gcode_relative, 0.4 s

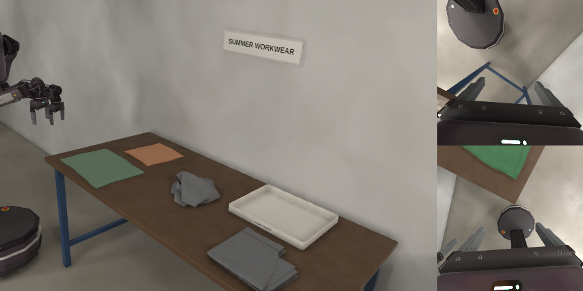R 371 54 1024, 0 -1 -100, 0 -100 1, 110. L 278 349 916, 0 -1 -100, 0 100 -1, 110. Base. Camera 1725 -1809 1757, -15 92 -36, 98 19 8

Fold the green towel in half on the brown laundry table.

T1 G91 G1 X0.5 Y-2.3 Z-0.1 A0.1 B0.0 C0.0 S110.0
T2 G91 G1 X0.4 Y-2.0 Z0.6 A0.1 B0.0 C0.0 S110.0
M100 (base) 29.3 -48.3 4.8
